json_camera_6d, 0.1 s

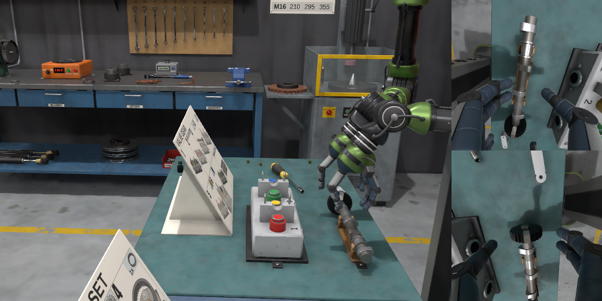R 336 98 1248, 0 95 31, 100 1 -3, 96, tips 0 -57 146, 12 55 146, -12 56 146. L 315 131 1075, 1 94 33, -100 2 -2, 46, tips 0 32 145, 12 -31 147, -12 -31 147. Base. Camera 585, 1 -95 -32
{"right": {"position": [0.336, 0.098, 1.248], "rotation": [0.036, -0.314, 0.949, 0.999, 0.014, -0.033], "gripper": 0.096, "thumb": [0.000, -0.057, 0.146], "index": [0.012, 0.055, 0.146], "middle": [-0.012, 0.056, 0.146]}, "left": {"position": [0.315, 0.131, 1.075], "rotation": [0.022, 0.331, -0.943, -1.000, 0.018, -0.017], "gripper": 0.046, "thumb": [0.000, 0.032, 0.145], "index": [0.012, -0.031, 0.147], "middle": [-0.012, -0.031, 0.147]}, "base": [0.000, 0.000, 0.000]}

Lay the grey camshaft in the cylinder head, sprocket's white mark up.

{"right": {"position": [0.335, 0.099, 1.248], "rotation": [0.036, -0.315, 0.948, 0.999, 0.014, -0.034], "gripper": 0.096, "thumb": [0.000, -0.057, 0.145], "index": [0.012, 0.056, 0.146], "middle": [-0.012, 0.056, 0.146]}, "left": {"position": [0.329, 0.161, 1.098], "rotation": [-0.039, 0.316, -0.948, -0.999, -0.021, 0.034], "gripper": 0.046, "thumb": [0.000, 0.032, 0.145], "index": [0.012, -0.031, 0.147], "middle": [-0.012, -0.031, 0.147]}, "base": [0.000, 0.000, 0.000]}
